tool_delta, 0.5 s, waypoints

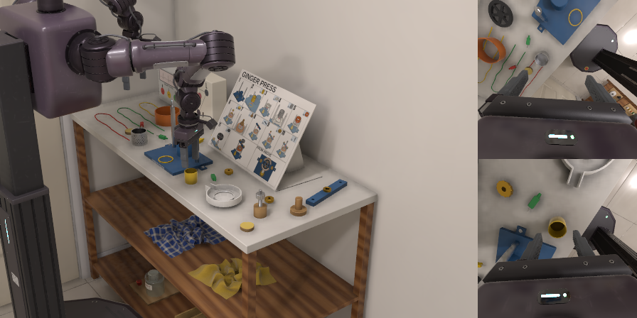R -157 960 1958, 0 100 0, -42 0 -91, 58. L -354 774 2190, 0 100 0, -32 0 -95, 110. Base. Camera 1040, 0 44 90, 100 0 0

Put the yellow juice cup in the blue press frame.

R500500500 L436486580500500403500 B500500500
